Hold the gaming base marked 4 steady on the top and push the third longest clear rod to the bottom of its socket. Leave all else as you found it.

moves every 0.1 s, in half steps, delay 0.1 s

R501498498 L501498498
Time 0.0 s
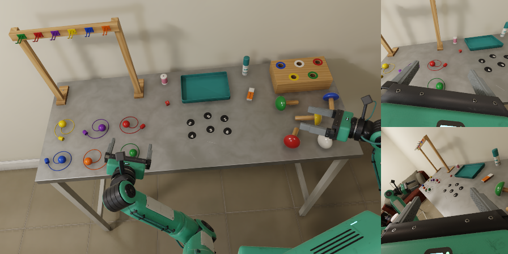C557 R570707388411515544546541579110e649768310 L430721378499532595596526492110e481780315

R501494498 L499494497
R501486498e500488500 L499486497e500488500
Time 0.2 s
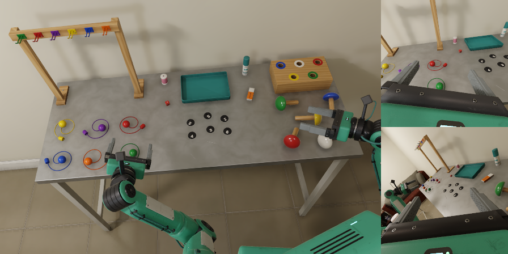C557 R570707388411515544546541579110e649768310 L430721378499532595596526492110e481780315

R499472497e498474499 L499474497e504474498
R499460497e498462499 L501460498e504462498
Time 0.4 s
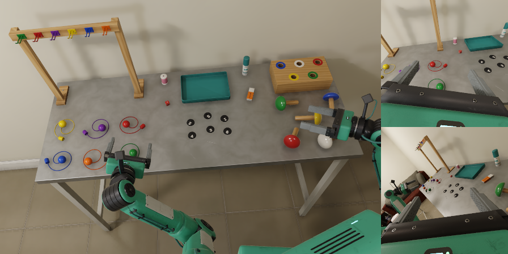C557 R570706388411515544546541579110e649767310 L430719378499532595596526492110e481779315

R499452497e501456503 L501452498e498456503
R501446498e500452507 L499444497e493452508
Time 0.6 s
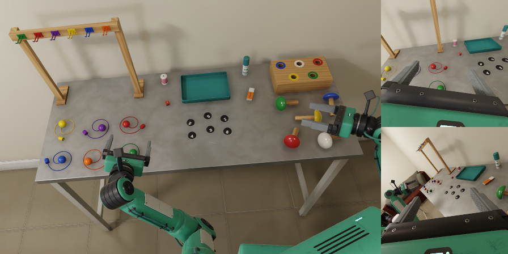C557 R570700388411515544546541579110e649763310 L430714378499532595596526492110e481775315

R501448498e500454507 L499448497e496454507
R499456497e499458502 L501456498e502458501
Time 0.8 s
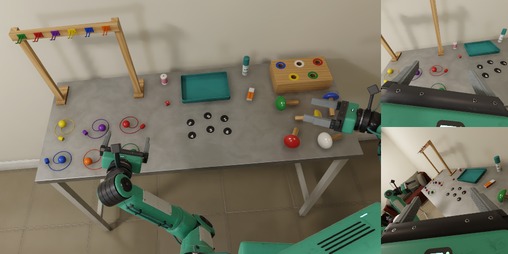C557 R570694388411515544546541579110e649757311 L430708378499532595596526492110e480769316

R499458497e498460499 L501458498e504460498
R501458498e498458499 L499458497e504458498
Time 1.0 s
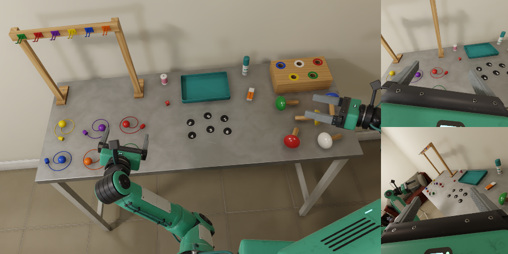C557 R570691388411515544546541579110e649753311 L430705378499532595596526492110e480765316

R501456498e500458500 L499456497e503458499
R501454498e501456503 L501454498e499456502
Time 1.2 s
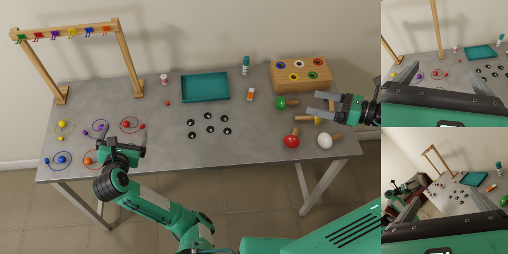C557 R570685388411515544546541579110e649748311 L430699378499532595596526492110e480760316

R499454497e499458502 L501454498e499458502
R499458497e498460499 L499458497e503460499
